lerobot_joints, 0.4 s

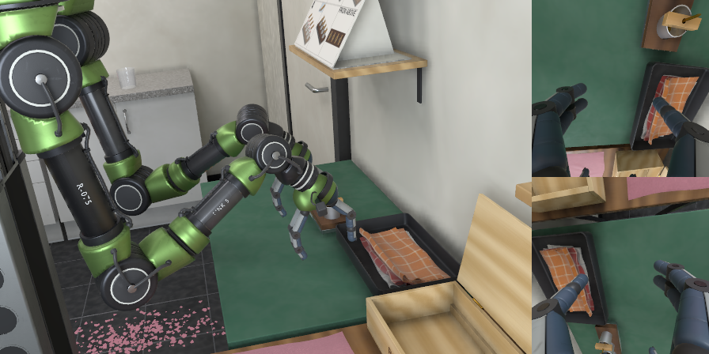R joints -17 3 119 -14 -76 -165, 537 -119 138, 14 -1 -99, -99 2 -14, 92, tips 0 -55 146, 12 54 147, -12 54 147. L joints -20 5 117 -16 -77 -162, 541 90 139, 14 0 -99, 99 1 14, 92, tips 0 55 146, 12 -54 147, -12 -54 146. Torso joints 627. Base. Camera 281 -1095 695, 14 92 -37, 98 -19 -10
{"right_j1.pos": -16.6, "right_j2.pos": 3.5, "right_j3.pos": 119.3, "right_j4.pos": -13.6, "right_j5.pos": -76.3, "right_j6.pos": -165.1, "right_grip.pos": 73, "right_thumb_x.pos": 0.0, "right_thumb_y.pos": -54.8, "right_thumb_z.pos": 145.6, "right_index_x.pos": 11.5, "right_index_y.pos": 53.8, "right_index_z.pos": 146.9, "right_middle_x.pos": -11.5, "right_middle_y.pos": 54.2, "right_middle_z.pos": 146.7, "left_j1.pos": -20.1, "left_j2.pos": 5.2, "left_j3.pos": 117.4, "left_j4.pos": -15.7, "left_j5.pos": -76.6, "left_j6.pos": -162.1, "left_grip.pos": 73, "left_thumb_x.pos": 0.0, "left_thumb_y.pos": 55.2, "left_thumb_z.pos": 145.6, "left_index_x.pos": 11.5, "left_index_y.pos": -54.0, "left_index_z.pos": 146.9, "left_middle_x.pos": -11.5, "left_middle_y.pos": -53.9, "left_middle_z.pos": 146.3, "t1.pos": 626.8, "forward.pos": 0.0, "left.pos": 0.0, "turn_left.pos": 0.0}

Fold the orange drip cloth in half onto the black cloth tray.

{"right_j1.pos": -19.1, "right_j2.pos": -0.6, "right_j3.pos": 126.6, "right_j4.pos": -14.5, "right_j5.pos": -82.0, "right_j6.pos": -163.8, "right_grip.pos": 73, "right_thumb_x.pos": 0.0, "right_thumb_y.pos": -55.1, "right_thumb_z.pos": 145.6, "right_index_x.pos": 11.5, "right_index_y.pos": 54.0, "right_index_z.pos": 146.8, "right_middle_x.pos": -11.5, "right_middle_y.pos": 54.5, "right_middle_z.pos": 146.7, "left_j1.pos": -22.0, "left_j2.pos": 0.7, "left_j3.pos": 125.2, "left_j4.pos": -16.3, "left_j5.pos": -82.5, "left_j6.pos": -161.7, "left_grip.pos": 73, "left_thumb_x.pos": 0.0, "left_thumb_y.pos": 55.6, "left_thumb_z.pos": 145.5, "left_index_x.pos": 11.5, "left_index_y.pos": -54.4, "left_index_z.pos": 146.8, "left_middle_x.pos": -11.5, "left_middle_y.pos": -54.2, "left_middle_z.pos": 146.3, "t1.pos": 626.8, "forward.pos": 0.0, "left.pos": 0.2, "turn_left.pos": 0.0}
